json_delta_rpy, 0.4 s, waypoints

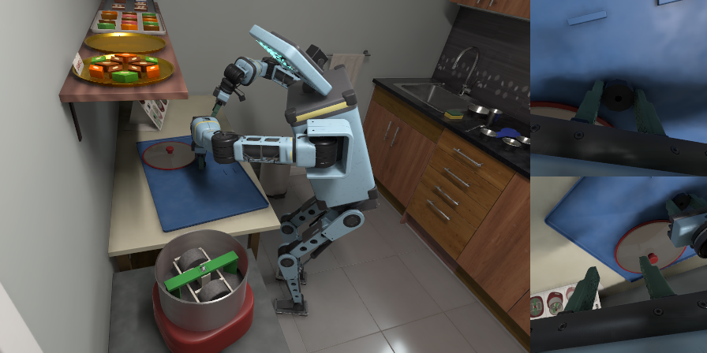R 525 -205 215, 41 4 -91, -11 99 0, 56. L 546 -38 20, 0 0 -100, -12 99 0, 41. Base. Camera 224 1194 870, 1 -82 -58, -99 -9 10

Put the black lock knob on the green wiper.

{"right": {"position": {"x": 0.0, "y": 0.0, "z": -0.1}}, "left": {"position": {"x": 0.1, "y": 0.0, "z": 5.0}, "grip": 0.25}}
